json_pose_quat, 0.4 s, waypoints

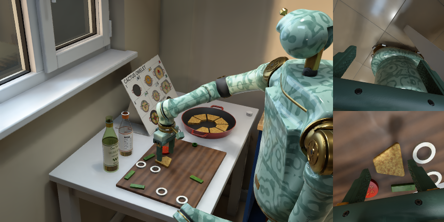R 458 -303 818, 0 0 -100, 59 81 0, 67. L 377 165 709, 0 0 -100, 0 -100 0, 110. Base. Camera 442 931 1662, 1 -89 -46, -100 -4 4
{"right": {"position": [0.458, -0.303, 0.818], "rotation": [0.001, 0.309, 0.951, 0.000], "gripper": 0.067}, "left": {"position": [0.377, 0.165, 0.709], "rotation": [0.000, -1.000, 0.000, 0.000], "gripper": 0.110}, "base": [0.000, 0.000, 0.000]}

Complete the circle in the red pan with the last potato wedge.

{"right": {"position": [0.458, -0.304, 0.788]}}
